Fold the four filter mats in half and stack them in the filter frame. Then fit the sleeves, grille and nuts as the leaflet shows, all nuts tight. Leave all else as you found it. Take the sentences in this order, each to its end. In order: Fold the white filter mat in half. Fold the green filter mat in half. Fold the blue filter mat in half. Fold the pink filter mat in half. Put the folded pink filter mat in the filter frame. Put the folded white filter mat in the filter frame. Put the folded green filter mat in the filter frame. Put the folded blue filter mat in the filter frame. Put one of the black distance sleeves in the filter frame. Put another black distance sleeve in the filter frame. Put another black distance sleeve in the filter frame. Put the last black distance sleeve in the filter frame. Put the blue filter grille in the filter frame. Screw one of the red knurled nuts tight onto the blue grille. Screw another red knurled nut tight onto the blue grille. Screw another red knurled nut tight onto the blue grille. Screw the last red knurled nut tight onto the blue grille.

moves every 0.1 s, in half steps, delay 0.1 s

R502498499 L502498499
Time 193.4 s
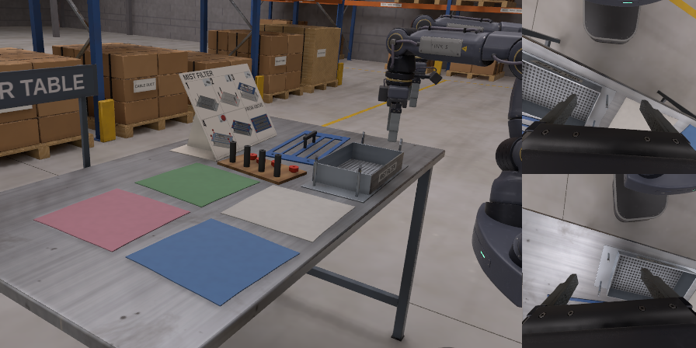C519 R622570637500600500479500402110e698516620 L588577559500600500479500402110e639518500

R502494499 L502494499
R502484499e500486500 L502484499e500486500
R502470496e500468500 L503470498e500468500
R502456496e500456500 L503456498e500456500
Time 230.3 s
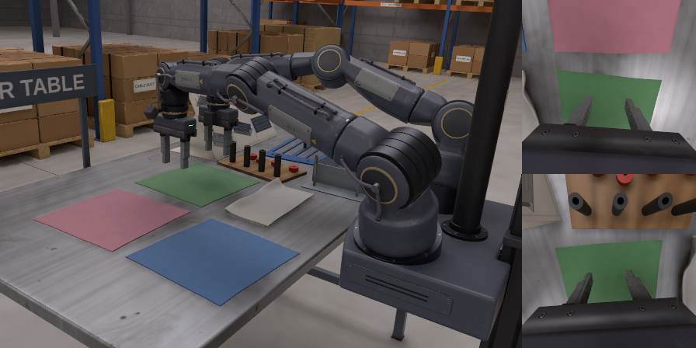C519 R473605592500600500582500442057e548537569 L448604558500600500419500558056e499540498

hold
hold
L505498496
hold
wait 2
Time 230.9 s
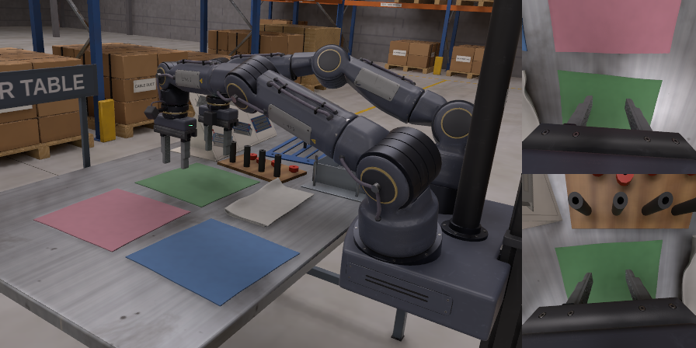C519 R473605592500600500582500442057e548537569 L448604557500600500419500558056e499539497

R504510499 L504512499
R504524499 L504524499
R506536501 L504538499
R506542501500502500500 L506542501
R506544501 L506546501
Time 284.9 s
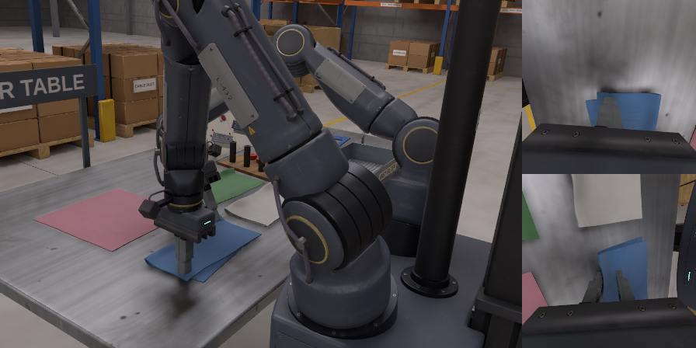C519 R478619502540587470569450448024e520524520 L470620451500600500420500560000e480495411

R497486502 L502482499
R495482504 L500480500
R492478506 L502482499
R491474507 L502484499
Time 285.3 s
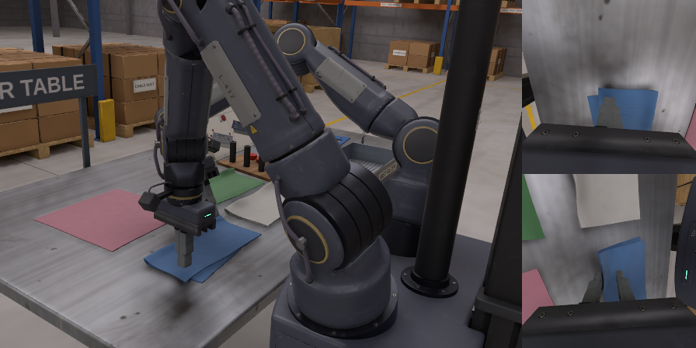C519 R477616503540587470569450448024e520523520 L470617451500600500420500560000e481494408

R489472509 L502486499
R491472507 L503490500
R494482505 L503494500
hold
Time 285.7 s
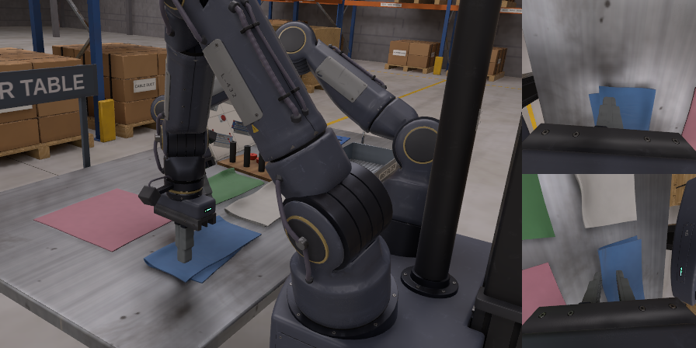C519 R475611504540587470569450448024e520522519 L470614451500600500420500560000e482493406

L500498500
hold
R502498499501500502497
R503494495504498505500 L503498498
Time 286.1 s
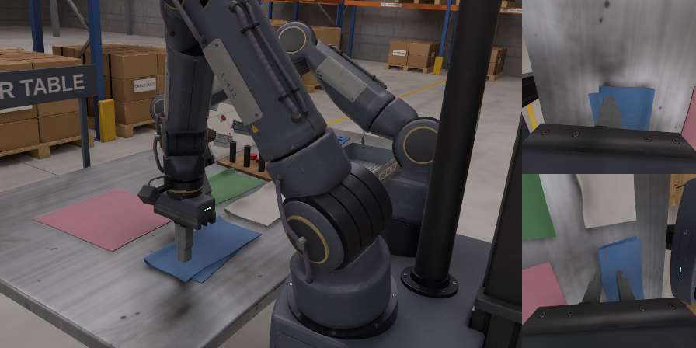C519 R474611505540587470569450448024e520522519 L470614452500600500420500560000e482493406

R507488489509498508500 L502498496500498500500
R509486485513498510500 L502498493
R509486483513498513500 L501498492
R513486477512496516500 L501498492500498500500
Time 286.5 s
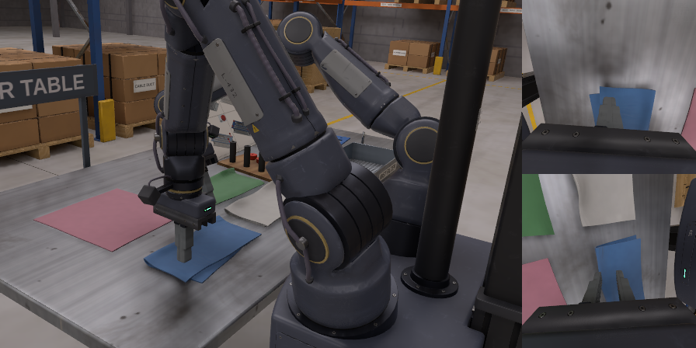C519 R475609502535591477573458446024e523517518 L470614451500600500419500559000e483492406

R515486473512496516500 L501498492
R516488469511498517500 L501498492500498500500
R518490465509498518490 L501498492
R520492461508498519500 L501498492501498502500
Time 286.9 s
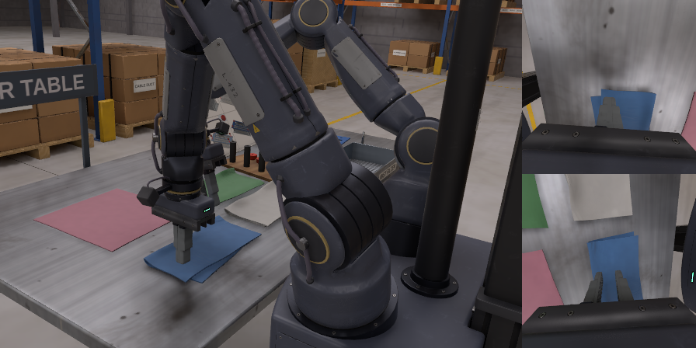C519 R478606497524596485578472444015e528508514 L470614449500600500419500558000e483492404

R521496458505498519500 L500498490501496502500
R524500453501498520500 L500498490
R526504452499500521496 L501498492498498501500
R529506449496500521500 L503500490498498501500
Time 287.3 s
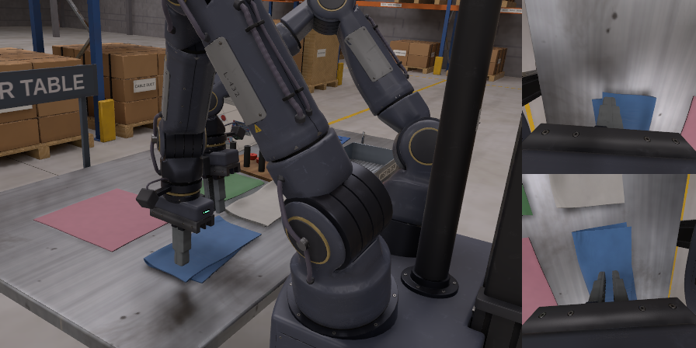C519 R482606488510599488582485445006e535500511 L470614447500600500418500557000e483492403

R529508446493500521500 L503500490500498500500
R529510446491498520500 L501500492500498500500
R527512448489498519495 L499500493500498500500
R528512452488500517500 L501500492500498500500
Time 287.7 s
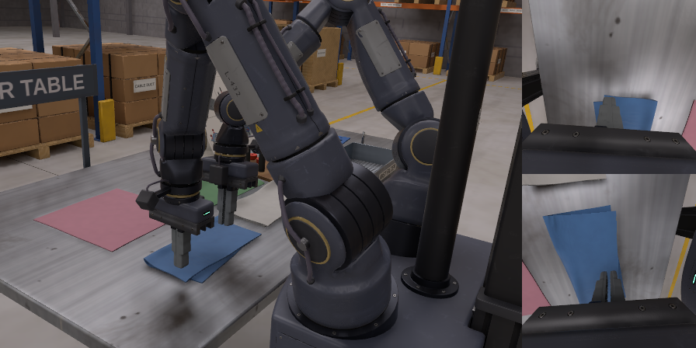C519 R488608477496599483584495446000e541495509 L470614445500600500417500555000e484491402

R525512455490500516500 L501502492500498500500
R523512459488500514500 L501502494500498500500
R520512464490500513500 L502500496500498500500
R514506479
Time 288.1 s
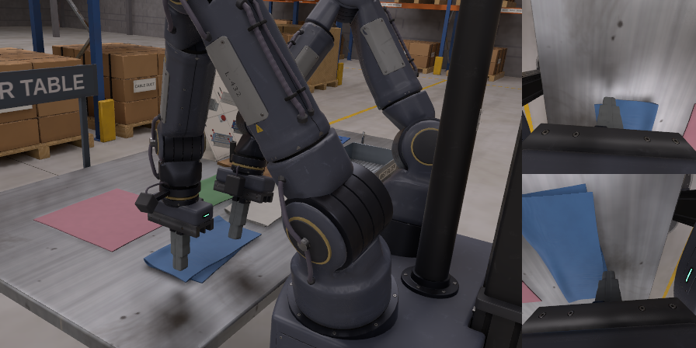C519 R493611468485596476584500446000e543494508 L470614444500600500416500554000e484491402

L502498499
hold
hold
R496506495497500500500 L502504499
R490514490494500502500 L502510499
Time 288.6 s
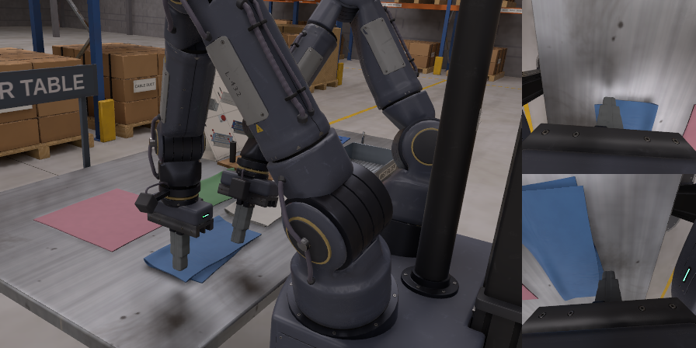C519 R494611466483595474584501446000e544493508 L470614444500600500416500554000e484491402

R483520485492500503500 L503516500
R482522484494500505500 L503516500
R482522481494500505500 L503516500
R482522481494500505500 L503516500
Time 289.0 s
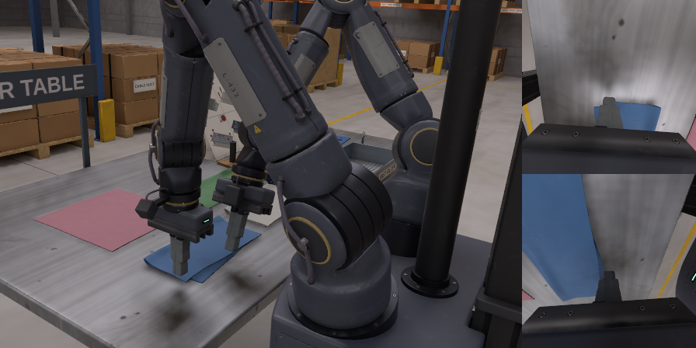C519 R490615463481594470584500446000e538497509 L470617444500600500416500554000e482492404

R483520485492500503500 L503514500
R487516487492500503500 L502512499
R494508492 L502506499
hold
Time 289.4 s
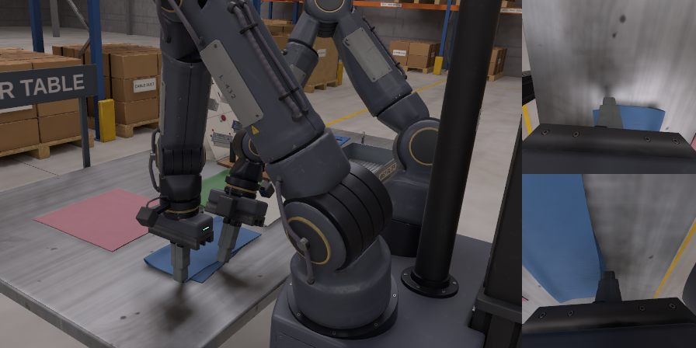C519 R487620460479591466584499446000e533502510 L470620444500600500416500554000e481494406

hold
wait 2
R502500499
R502502499
hold
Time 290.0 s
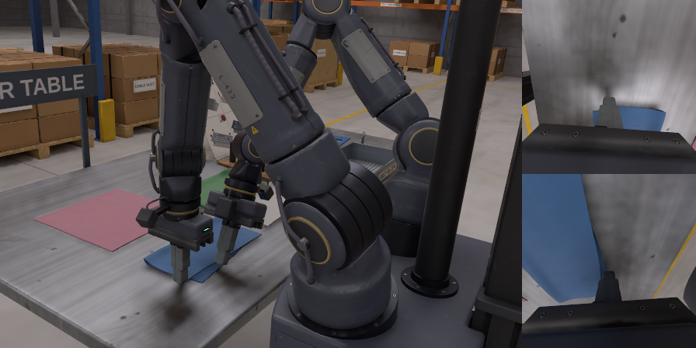C519 R487620460478591465584499446000e532502510 L470621444500600500416500554000e481494407

R502500499
R502500499
R502502499
R502502499
R500502497
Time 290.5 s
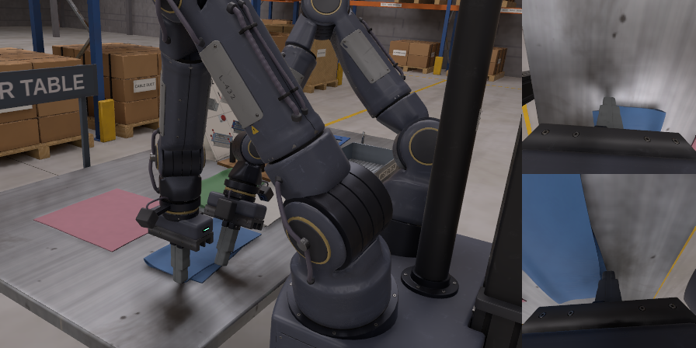C519 R486621459478591465584499446000e532503510 L470621444500600500416500554000e481494407

hold
hold
R502502499
hold
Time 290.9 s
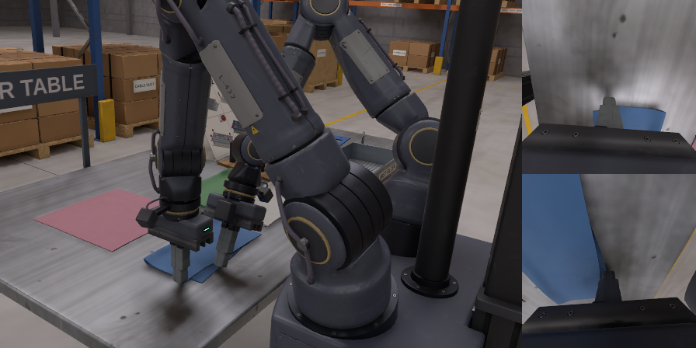C519 R486621459478591465584499446000e531503510 L470621444500600500416500554000e481494407

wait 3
L503500500
R502502499 L503502500
hold
L502502499
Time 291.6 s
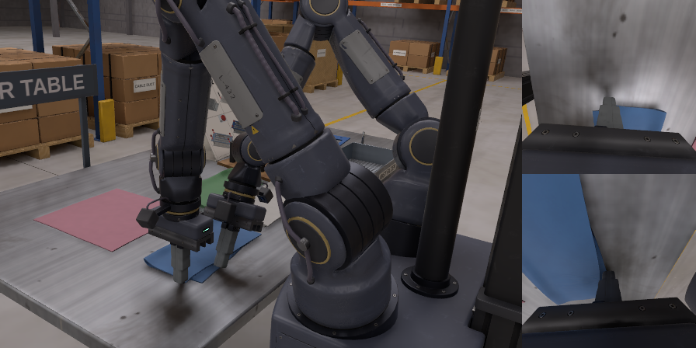C519 R486621459478591465584499446000e531503510 L470621444500600500416500554000e480494407

hold
hold
L502500499
L502502499
hold
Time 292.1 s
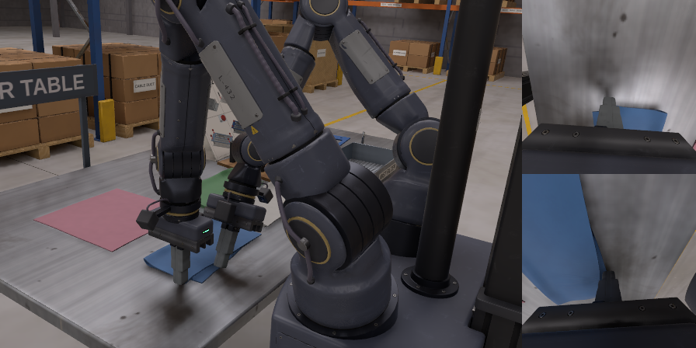C519 R486621459478591465584499446000e531503510 L470621444500600500416500554000e480494407

L503502500
L504502499
L506502498
L509500498
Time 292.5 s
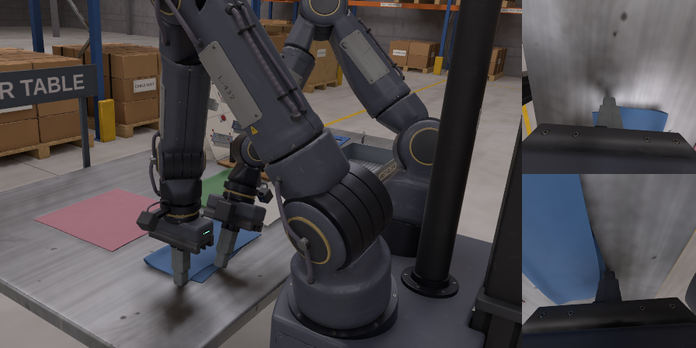C519 R486621459478591465584499446000e531503510 L470622444500600500416500554000e480495408

L509500498
L508500497
L508500497
L509500498
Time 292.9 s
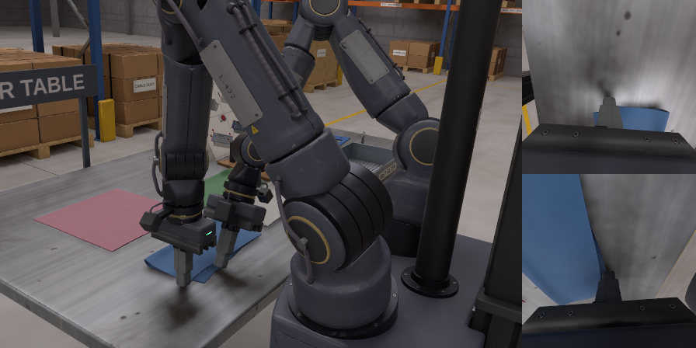C519 R486621459478591465584499446000e531503510 L471622444500600500416500554000e481494408

L507502499
L506500498
L508500497
L509500495
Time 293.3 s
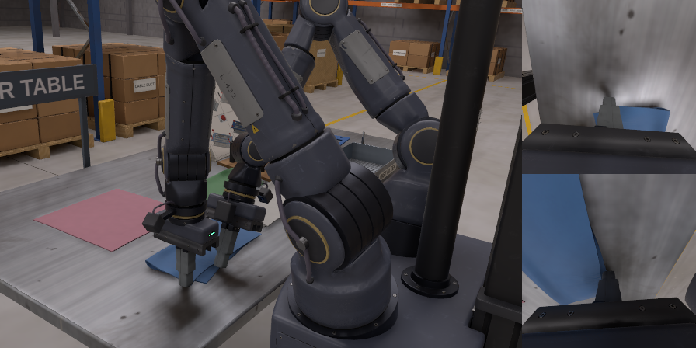C519 R486621459478591465584499446000e531503510 L472622444500600500416500554000e481494408

L508502497
L508500497
L509500498
L509500498
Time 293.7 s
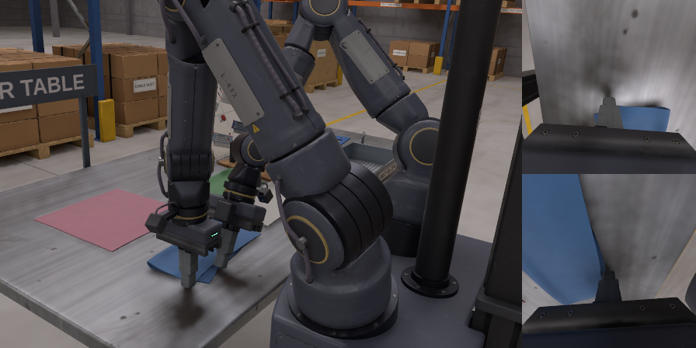C519 R486621459478591465584499446000e531503510 L473622443500600500416500554000e482494408

L506502498
L506500498
L508500497
L509500498
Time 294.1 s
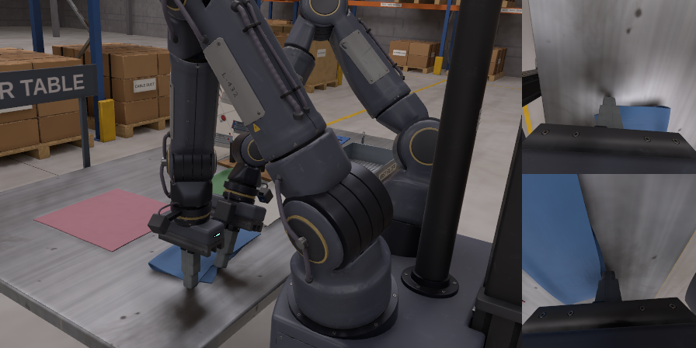C519 R486621459478591465584499446000e531503510 L475622443500600500416500554000e482493408

L506500498
L504500499
hold
hold
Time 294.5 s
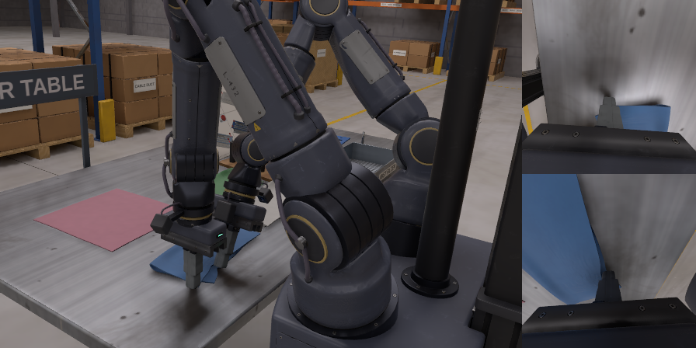C519 R486621459478591465584499446000e531503510 L476622442500600500416500554000e483493409

R506488501504500499500 L502494499
R508478504506500498500 L502486499
R512472509509500495500 L503480500
R514472514511500494510 L503476500500500500510
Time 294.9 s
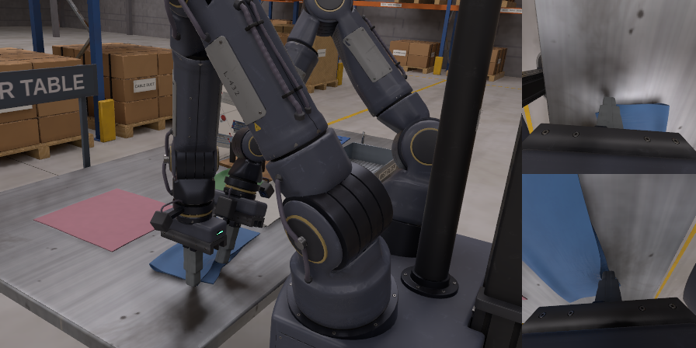C519 R487619459479592468584500446000e533501508 L476620442500600500416500554000e483492407

R512468521513500494508 L500474503500500500507
R513470526513500494509 L501474504500500500509
R513470533514500492500 L499474508
R514470540515500490512 L498474514500500500512
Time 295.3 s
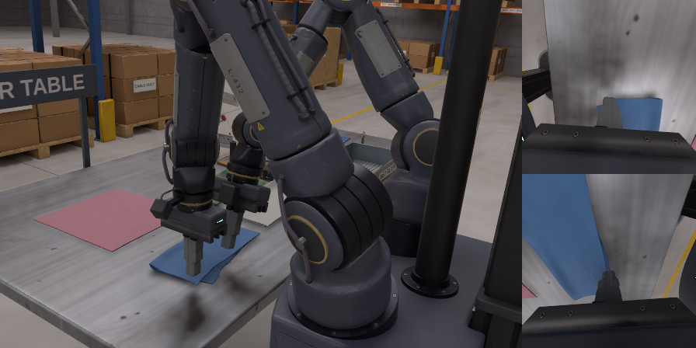C519 R490613464484596476584501446005e539495505 L476615443500600500416500554003e485490403

R514472547515500490500 L495474519
R515474552515500490504 L495476522500500500511
R515478557515500490500 L493478523
R512482560515500490500 L494480525500500500503
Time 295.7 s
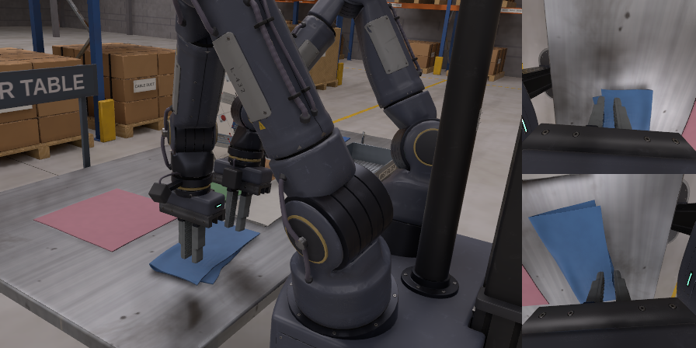C519 R492607475490599487584501446016e545491505 L474610447500600500416500554015e487489401

R510488561515500490500 L493482526
R509492559513500490504 L494484525
R509494554511500491500 L495486522
R508496545509500493500 L496490518
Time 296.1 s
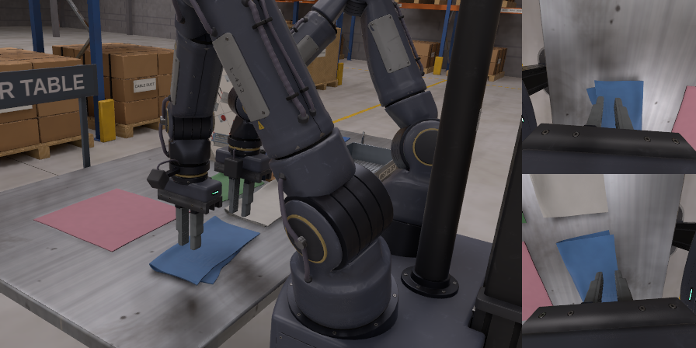C519 R494605487497600496584500446020e548490506 L472607452500600500416500554018e487489402

R505498526 L499494511
L500498503500500500503
hold
hold
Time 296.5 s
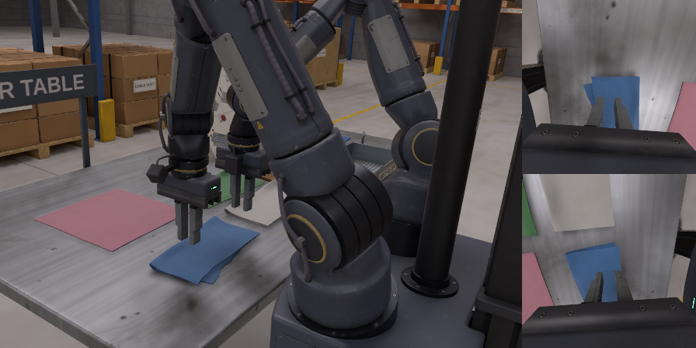C519 R495604492500600500584500446020e549491507 L472606455500600500416500554018e487490403

hold
hold
hold
L501502489500494500500
L503506478500486500503
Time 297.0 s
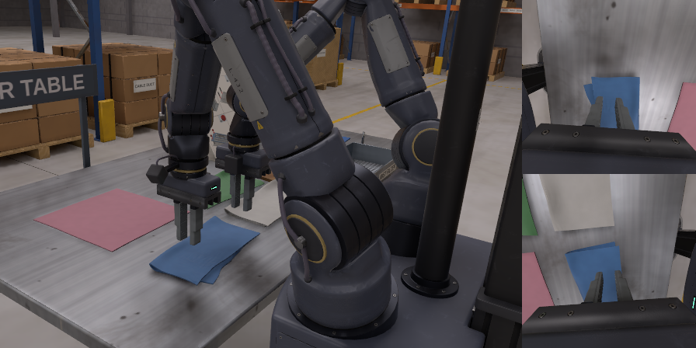C519 R495604492500600500584500446020e548491507 L472606454500600500416500554021e487490403

L504514469501482502500
L502520468501480502503
L502528468500480500500
L503532472500482500503
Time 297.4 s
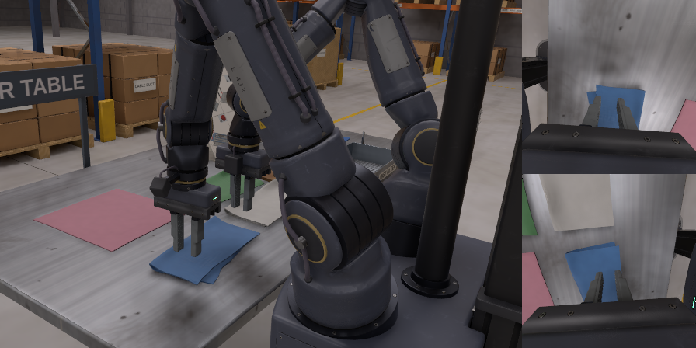C519 R495604492500600500584500446020e548491507 L472609448500600500409500542027e487489402

L504536479500484500500
L504536486500488500500
L504536492500492500500
L502530496500494500500
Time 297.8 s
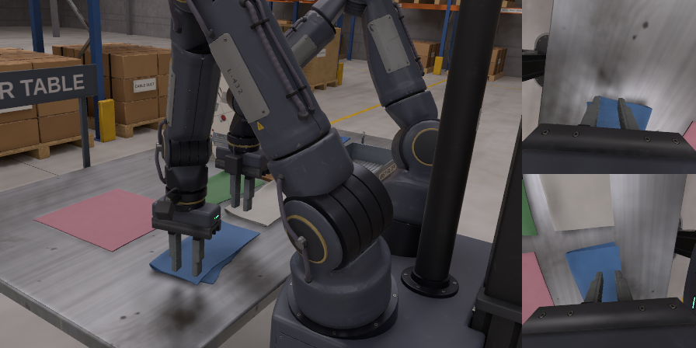C519 R495604492500600500584500446020e548491507 L472617444500600500405500533030e485491405

L503518498
hold
hold
hold
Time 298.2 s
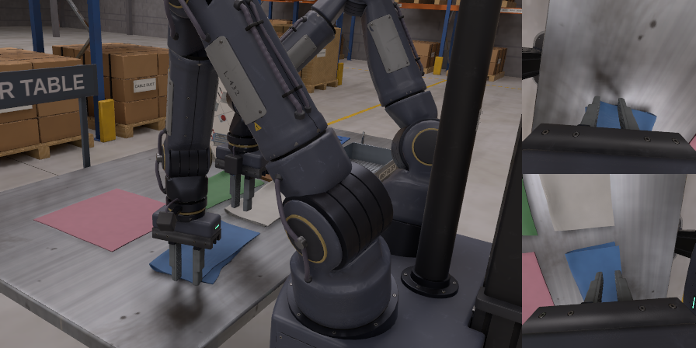C519 R495604492500600500584500446020e548491507 L473621444500600500405500530030e483493408

L500500500
L500502500
L502504499
hold
L503502500
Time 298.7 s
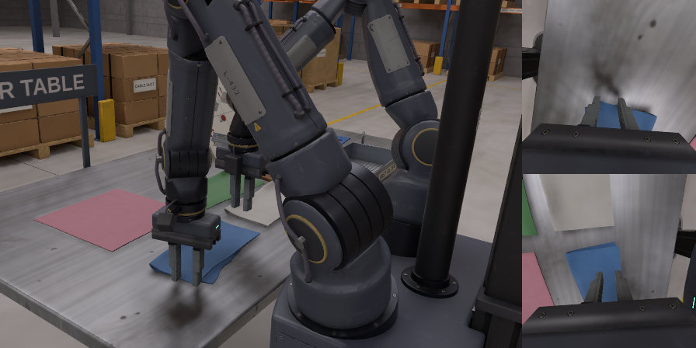C519 R495604492500600500584500446020e548491507 L472621444500600500405500531030e483493409

L503502500
L502504499
L502504499
L502504499
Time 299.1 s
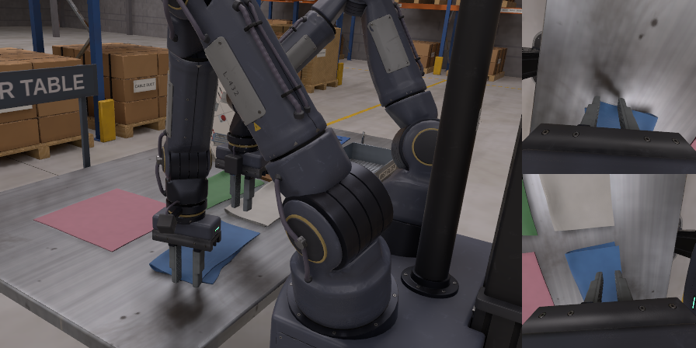C519 R495604492500600500584500446020e548491507 L473622444500600500405500531030e482493410

L502504499
L502504499500500500494
L502502499
hold
hold
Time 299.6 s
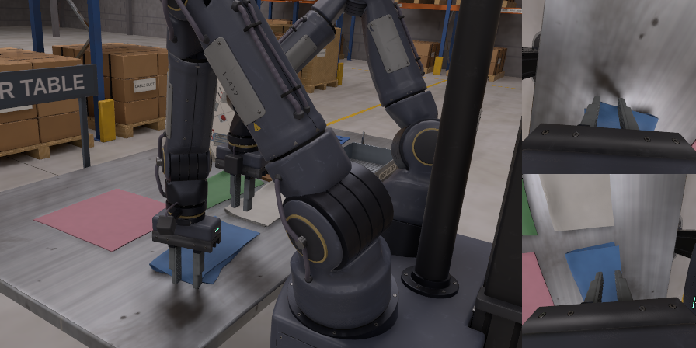C519 R495604492500600500584500446020e548491507 L473622444500600500405500531030e482494410

hold
hold
L502504499498500501497
hold
